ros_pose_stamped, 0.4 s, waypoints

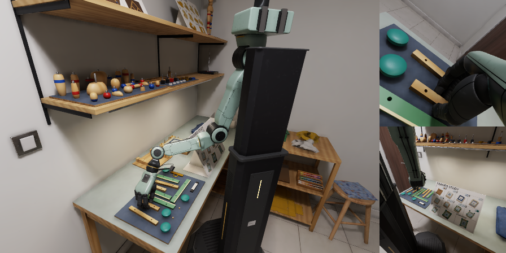R -18 524 28, 0 1 -100, -75 66 0, 15, tips 20 38 149, 31 73 150, 8 72 150, -13 48 78. Base. Camera -735 521 741, 89 -26 -38, -27 -96 3
pose: {position: {x: -0.0182, y: 0.5235, z: 0.0284}, orientation: {x: -0.414, y: 0.910, z: 0.003, w: 0.001}}
gripper: {position: 0.0152}
thumb: {thumb_x: 0.0196, thumb_y: 0.0381, thumb_z: 0.1489}
index: {index_x: 0.0307, index_y: 0.0726, index_z: 0.1500}
middle: {middle_x: 0.0083, middle_y: 0.0721, middle_z: 0.1499}
ring: {ring_x: -0.0133, ring_y: 0.0484, ring_z: 0.0784}
base: {forward: 0.0000, left: 0.0000, turn_left: 0.000}

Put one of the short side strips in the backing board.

pose: {position: {x: -0.0169, y: 0.5230, z: 0.0409}, orientation: {x: -0.414, y: 0.910, z: 0.004, w: 0.001}}
gripper: {position: 0.0002}
thumb: {thumb_x: 0.0205, thumb_y: 0.0470, thumb_z: 0.1461}
index: {index_x: 0.0297, index_y: 0.0686, index_z: 0.1490}
middle: {middle_x: 0.0083, middle_y: 0.0671, middle_z: 0.1489}
ring: {ring_x: -0.0133, ring_y: 0.0484, ring_z: 0.0727}
